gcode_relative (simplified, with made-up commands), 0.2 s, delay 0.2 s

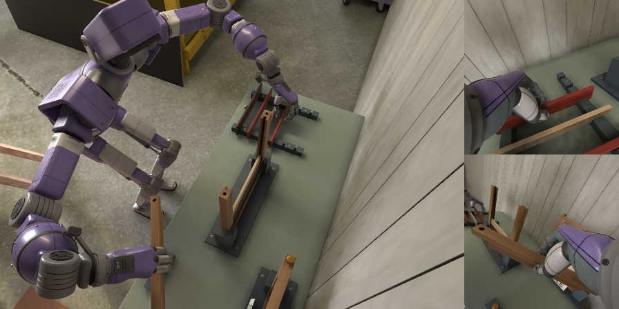R 473 -499 1028, 14 31 -94, 89 39 26, 18, tips 16 29 125, 22 62 126, 4 62 125, -13 64 121. L 634 196 796, 1 -36 -93, -99 11 -5, 19, tips 15 -30 125, 21 -63 125, 4 -64 125, -13 -64 122. Base. Camera 713 -639 1818, -17 50 -85, 95 32 0

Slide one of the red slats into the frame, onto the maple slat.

T1 G91 G1 X0.0 Y0.0 Z0.0 A0.0 B0.0 C0.0 S2.7
